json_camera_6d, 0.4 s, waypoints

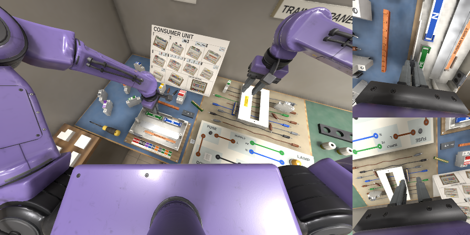R 291 -112 465, 0 44 90, -93 -32 16, 28. L -117 -42 641, 0 44 90, -36 84 -41, 11. Base. Head 0 64. Camera 615, 0 -44 -90
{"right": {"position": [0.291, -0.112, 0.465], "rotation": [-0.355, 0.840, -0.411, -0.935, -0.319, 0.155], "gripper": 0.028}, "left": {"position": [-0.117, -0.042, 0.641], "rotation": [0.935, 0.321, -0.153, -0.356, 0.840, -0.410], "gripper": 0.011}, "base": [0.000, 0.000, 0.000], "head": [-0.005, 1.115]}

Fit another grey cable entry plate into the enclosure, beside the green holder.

{"right": {"position": [0.291, -0.112, 0.465], "rotation": [-0.355, 0.840, -0.411, -0.935, -0.319, 0.155], "gripper": 0.028}, "left": {"position": [-0.117, -0.038, 0.649], "rotation": [0.935, 0.320, -0.154, -0.355, 0.840, -0.410], "gripper": 0.000}, "base": [0.000, 0.000, 0.000], "head": [-0.005, 1.114]}
